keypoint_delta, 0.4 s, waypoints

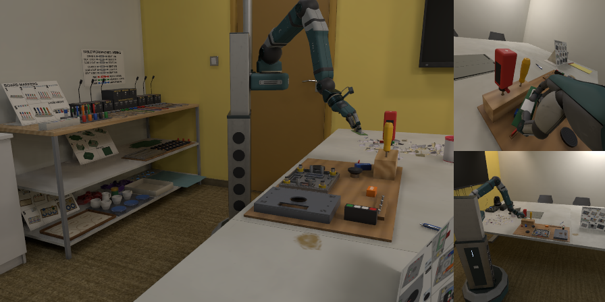R 515 266 1480, 45 89 -10, -6 -8 -100, 13, tips 17 27 107, 17 66 108, 6 45 63. Base. Camera 416, 0 22 97, 100 1 0

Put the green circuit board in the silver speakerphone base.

R499500500500499486502501513t500506497i501492497m500500500 B509499385
